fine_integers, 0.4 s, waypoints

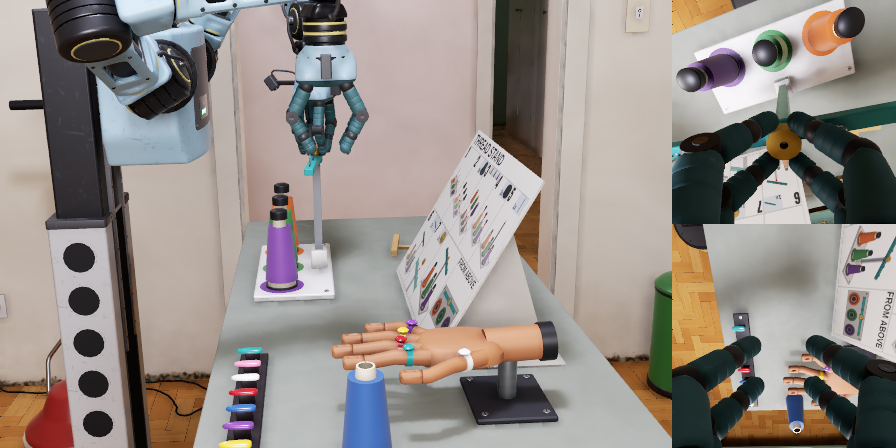R 338 -419 309, 0 0 -100, 100 -2 0, 32, tips 18 -24 131, 19 24 131, -19 24 131, -19 -24 131. L 325 -70 242, 0 0 -100, 32 95 0, 6, tips 18 10 131, 19 -12 131, -19 -11 131, -19 12 131. Base. Camera 307 -1563 510, 3 96 -27, 100 -4 -3
33805,-41873,30934,-22381,-21992,-14,3232,1843,-2446,13093,1857,2406,13073,-1857,2399,13087,-1857,-2415,13086,32454,-6960,24236,-5142,-30941,-24,573,1848,1013,13118,1857,-1180,13081,-1857,-1142,13134,-1857,1176,13084,0,0,0

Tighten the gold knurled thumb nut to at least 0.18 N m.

33814,-41864,30932,-22382,-21992,-13,3183,1889,-2396,13047,1857,2464,13067,-1857,2459,13084,-1857,-2447,13081,32455,-6955,24235,-5149,-30939,-24,0,1854,405,13087,1857,-601,13082,-1857,-928,13110,-1857,962,13115,2,1,0
